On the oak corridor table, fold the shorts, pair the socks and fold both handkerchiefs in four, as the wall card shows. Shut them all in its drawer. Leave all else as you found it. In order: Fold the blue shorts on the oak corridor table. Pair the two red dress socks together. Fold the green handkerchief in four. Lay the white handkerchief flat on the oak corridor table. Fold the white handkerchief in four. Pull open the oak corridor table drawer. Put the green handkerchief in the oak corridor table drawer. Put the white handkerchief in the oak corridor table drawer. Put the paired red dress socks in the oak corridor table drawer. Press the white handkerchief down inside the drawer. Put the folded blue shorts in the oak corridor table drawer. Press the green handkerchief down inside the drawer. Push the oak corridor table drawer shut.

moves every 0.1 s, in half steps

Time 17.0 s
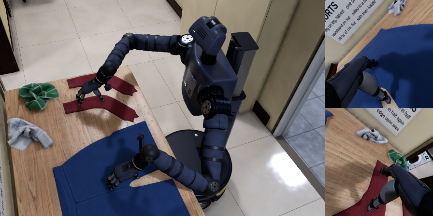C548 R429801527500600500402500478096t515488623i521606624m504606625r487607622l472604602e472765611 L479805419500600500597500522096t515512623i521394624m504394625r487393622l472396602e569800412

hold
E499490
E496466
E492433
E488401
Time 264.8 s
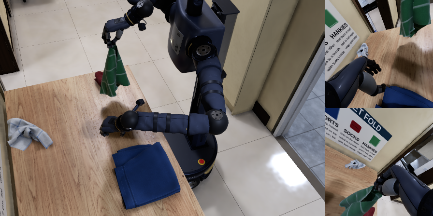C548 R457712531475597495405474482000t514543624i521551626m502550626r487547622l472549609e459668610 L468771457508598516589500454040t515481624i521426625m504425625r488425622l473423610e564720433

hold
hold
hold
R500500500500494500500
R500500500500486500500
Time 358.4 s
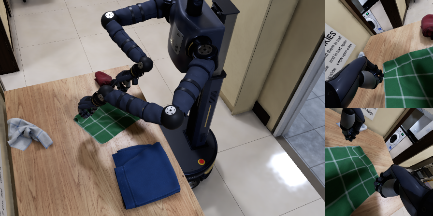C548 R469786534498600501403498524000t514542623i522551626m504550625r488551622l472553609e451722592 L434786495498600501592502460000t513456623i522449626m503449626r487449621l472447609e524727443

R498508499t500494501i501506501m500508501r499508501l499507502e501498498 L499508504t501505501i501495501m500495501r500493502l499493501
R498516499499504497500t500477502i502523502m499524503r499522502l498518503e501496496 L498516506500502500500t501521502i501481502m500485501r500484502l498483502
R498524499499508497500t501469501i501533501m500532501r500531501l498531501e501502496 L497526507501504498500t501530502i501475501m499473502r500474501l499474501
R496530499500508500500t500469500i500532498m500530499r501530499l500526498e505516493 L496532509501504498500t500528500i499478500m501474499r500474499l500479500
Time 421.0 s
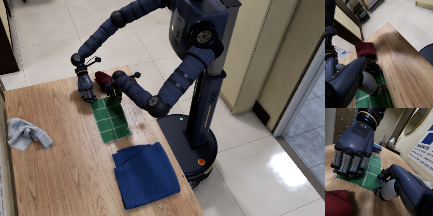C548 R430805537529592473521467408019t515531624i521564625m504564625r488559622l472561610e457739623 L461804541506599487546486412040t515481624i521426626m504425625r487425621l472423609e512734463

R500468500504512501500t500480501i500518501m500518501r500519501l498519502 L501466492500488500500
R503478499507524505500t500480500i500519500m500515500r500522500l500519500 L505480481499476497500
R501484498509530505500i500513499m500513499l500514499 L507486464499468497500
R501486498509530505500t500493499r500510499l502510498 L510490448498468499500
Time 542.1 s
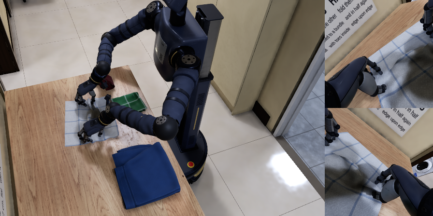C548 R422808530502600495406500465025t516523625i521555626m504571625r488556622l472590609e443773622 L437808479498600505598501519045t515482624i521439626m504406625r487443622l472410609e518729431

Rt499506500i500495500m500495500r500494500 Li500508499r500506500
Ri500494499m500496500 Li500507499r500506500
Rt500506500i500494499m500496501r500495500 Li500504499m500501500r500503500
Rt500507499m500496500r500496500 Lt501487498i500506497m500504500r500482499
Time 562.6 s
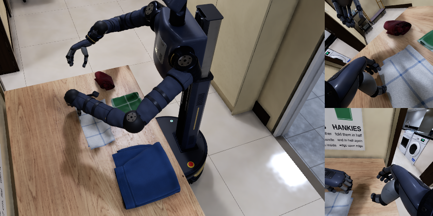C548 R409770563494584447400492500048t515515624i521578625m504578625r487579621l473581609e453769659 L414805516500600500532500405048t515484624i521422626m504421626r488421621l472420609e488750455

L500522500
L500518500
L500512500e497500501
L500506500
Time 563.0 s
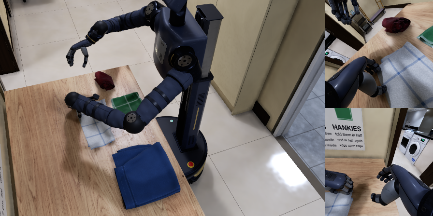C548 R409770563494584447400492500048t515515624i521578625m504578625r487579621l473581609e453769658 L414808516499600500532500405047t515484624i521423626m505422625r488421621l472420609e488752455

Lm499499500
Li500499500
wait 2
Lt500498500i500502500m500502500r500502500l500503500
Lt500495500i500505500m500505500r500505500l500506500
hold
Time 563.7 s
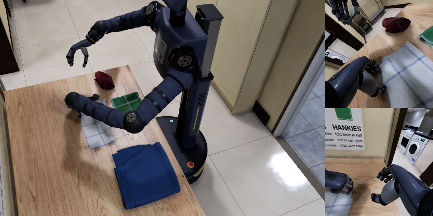C548 R409770563494584447400492500048t515515624i521578625m504578625r487579621l473581609e453769658 L414808516499600500532501405043t515482624i521425625m504425625r488424621l472424609e488751455

Li500505500m500505500r500505500l501505500
Lt500496500i500505500m500505500r500505500l501505500
Li500505500m500505500l500505500
Lt500496500i500505500m500505500r500504500l500505500
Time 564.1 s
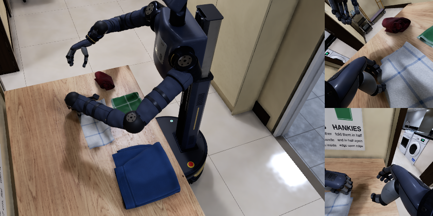C548 R409770563493584447400492500048t515515624i521578625m504578625r487579621l473581609e453769658 L414808516499600500532500405034t515479624i521430625m504431625r488430621l472430609e488751455

Lt500496500i500505500m500505500r500504500l500505500
Lt500496500i500505500m500505500r500504500l500505500
Lt500495500i500506500m500505500r500504500l500505500
Lt500495500i500506500m500505500r500504500l500505500
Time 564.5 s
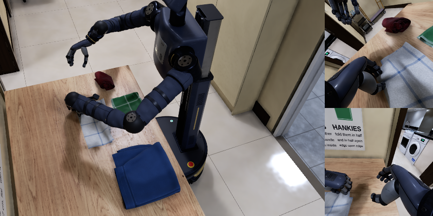C548 R409770563493584447400492500048t515515624i521578625m504578625r487579621l473581609e453769658 L414808516499600500532501405023t515475624i521436626m504437625r488435621l472436609e488751455

Lt500495500i500506500m500505500r500504500l500505500
Lt500495500i500506500m500505500r500504500l500505500
Lt500495500i500506500m500505500r500504500l500505500
Lt500495500i500506500m500505500r500504500l500505500
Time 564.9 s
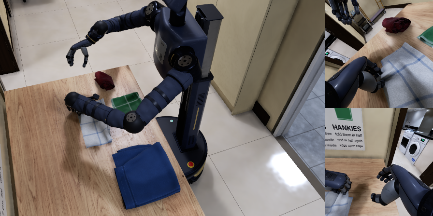C548 R409770563493584447400492500048t515515624i521578625m504578625r487579621l473581609e453769658 L414808516499600500532501405011t515469625i521442626m504443625r488440621l472443609e488751455

Lt500495500i500507500m500505500r500504500l500505500
Lt500494500i500507500m500505500r500505500l500505500
Lt500494500i500508499m500505500r500505500l501505500
Lt500494500i500507498m500506500r500505500l501505500
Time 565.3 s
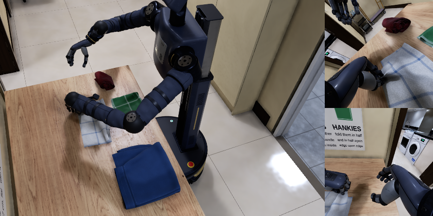C548 R409770563493584447400492500048t515515624i521578625m504578625r487579621l473581609e453769658 L414808516499600500532500405001t515465625i522448626m504449626r488446621l472449609e488751455

Lt500492499m500505500r500505500
Lt501487496i499509497m500503498r500507500
Lt503474490i497516493m501507496
Lt505464483i496522490m501510495
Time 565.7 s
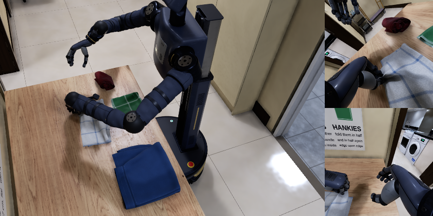C548 R409770563494584447400492500048t515515624i521578625m504578625r487579621l473581609e453769658 L414808516499600500532500405000t514463625i520448626m504451625r488453622l473451609e488751455

Lt505465483m501510495
hold
hold
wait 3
L503484499500498500500
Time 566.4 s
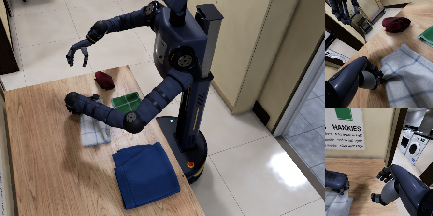C548 R409770563493584447400492500048t515515624i521578625m504578625r487579622l473581609e453769658 L414808516499600500532500405000t513462625i522450625m502452625r488453621l473452609e488751455

L505462498500496500500
L503438497500492500500
L505424498500490500500
L504422495500490500500e503458482
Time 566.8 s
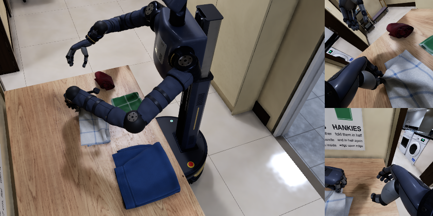C548 R409770563494584447400492500048t515515624i521578625m504578625r487579621l473581609e453769658 L414797515499600500537500407000t513461624i522451625m502452625r488453621l473452609e489746452

L504428495501490498500
L502434494502482501500
L502438494502474501500
L501442492501470503500
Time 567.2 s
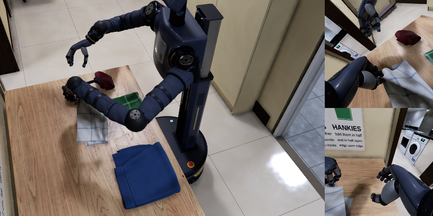C548 R409770563494584447400492500048t515515624i521578625m504578625r487579621l473581609e454769659 L415782514499600501549501413000t513461624i522451625m502452625r488453621l473452609e491739448

L499444491503468503500
L498446489503466503500
L496448488503466503500
L494450487503466503500e509466488
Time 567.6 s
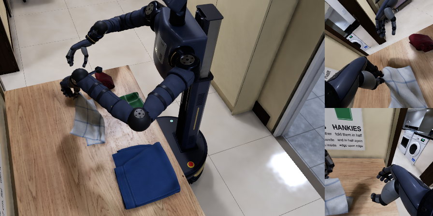C548 R409770563494584447400492500048t515515624i521578625m504578625r487579621l473581609e454769659 L414771512496600502569504427000t513461624i522451625m502452625r488453621l473452609e494733444

L494452489503466503500
L494454487503466503500
L494456487501466503500
L492456486501466503500
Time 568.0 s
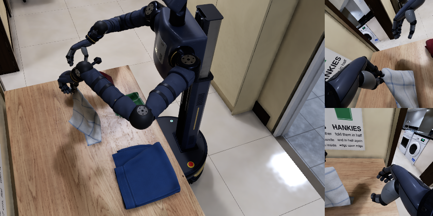C548 R409770563494584447400492500048t515515624i521578625m504578625r487579621l473581609e453769658 L413761509493600502584507447000t513461624i522451625m502452625r488453621l473452609e495727442

L492458488503466503500
L492458488503466503500
L494458489501466503500
L493458491501466503500
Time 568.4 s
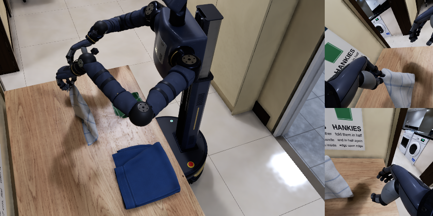C548 R409770562494584447400492500048t515515624i521578625m504578625r487579621l473581609e453769658 L411752506490600502595510470000t513461624i522450625m502452625r488453621l473452609e495723442

L492460493501466503500
L492462493499466502500
L492462493499466504500e487468512
L494462493499466504500e486466514
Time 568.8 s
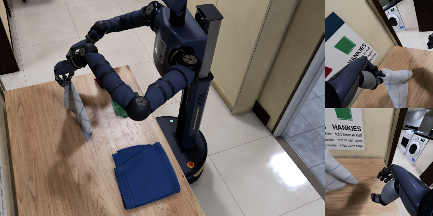C548 R409770562494584447400492500048t515515624i521578625m504578625r487579621l473581609e453769658 L409743505488599500599512495000t513461624i522450625m502452625r488453621l473452609e492717445

L494462493499466504500
L492462493497466501500
L490464494497466501500
L490464494499466502500
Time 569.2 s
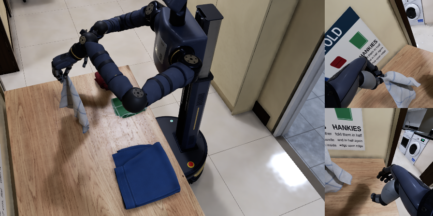C548 R409770562494584447400492500048t515515624i521578625m504578625r487579621l473581609e454769659 L407735503487599496597514520000t514461624i522450625m502452625r488453621l473452609e488711449

L492464493499466504500
L492464493497468503500
L492466493497468501500
L490466494499466502500
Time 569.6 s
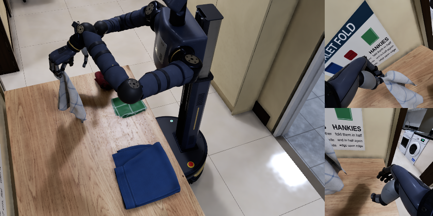C548 R409770562493584447400492500048t515515624i521578625m504578625r487579621l473581609e454769659 L406728501487599491589516542000t514461624i522450625m502452625r488453621l473452609e484705455

L490468494499464504500e480468535
L490468494497466503500e482468536
L490468494497466501500e480470540
L490470494499466502500e485464539
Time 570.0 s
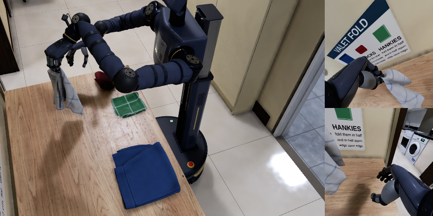C548 R409770563494584447400492500048t515515624i521578625m504578625r487579621l473581609e453769658 L403721500488598487575518564000t514460624i522450625m502452625r488453621l473452609e479699463

L490472494499466504500e491456539
L489472496497466503500e491454546
L489472496497468501500e492456548
L489474496499470502500e495460545
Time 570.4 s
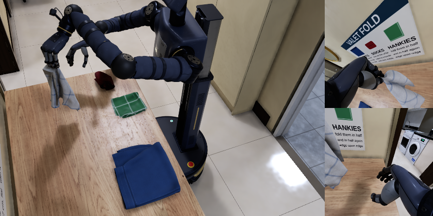C548 R409770563494584447400492500048t515515624i521578625m504578625r487579621l473581609e453769658 L401715498490598483557520580000t514460624i522450625m502452625r488453621l473452609e478690472

L491478494499474504500e495466541
L493484495499480502500e498474533
L497490497499486502500e497482525
L498496499499492502500e499492513
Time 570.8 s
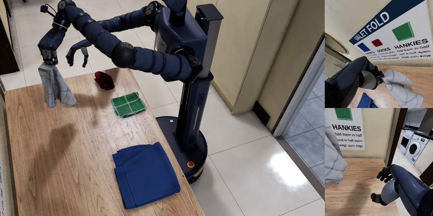C548 R409770563494584447400492500048t515515624i521578625m504578625r487579621l473581609e453769658 L399711497491598481543521588000t514460624i522450625m502452625r488453621l473452609e477684479

L500498500
hold
hold
hold
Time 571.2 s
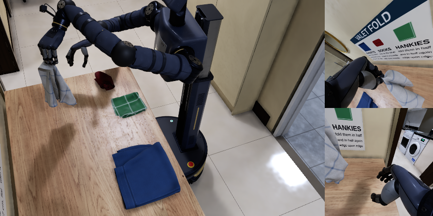C548 R409770563494584447400492500048t515515624i521578625m504578625r487579621l473581609e453769658 L399711497491598481542521588000t514460624i522450625m502452625r488453621l473452609e477683480

L500500500
hold
hold
hold
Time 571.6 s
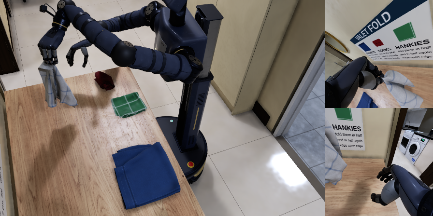C548 R409770563494584447400492500048t515515624i521578625m504578625r487579621l473581609e453769658 L399711497491598481542521588000t514460624i522450626m502452625r488453621l473452609e477683480

hold
hold
hold
hold
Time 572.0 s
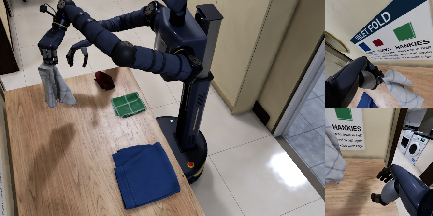C548 R409770563494584447400492500048t515515624i521578625m504578625r487579621l473581609e453769658 L399711497491598481542521588000t514460624i522450626m502452625r488453621l473452609e477684480

hold
hold
hold
hold
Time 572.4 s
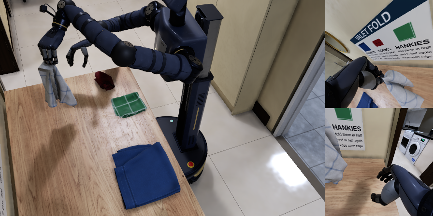C548 R409770563494584447400492500048t515515624i521578625m504578625r487579621l473581609e453769658 L399711497491598481542521588000t514460624i522450626m502452625r488453621l473452609e477684480

hold
hold
hold
hold
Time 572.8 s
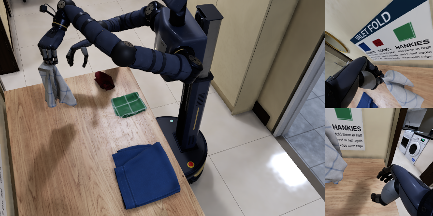C548 R409770563494584447400492500048t515515624i521578625m504578625r487579621l473581609e453769658 L399711497491598481542521588000t514460624i522450626m502452625r488453621l473452609e477684480

hold
hold
hold
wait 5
R499498497498496499500 L503500499500508500500e510490491
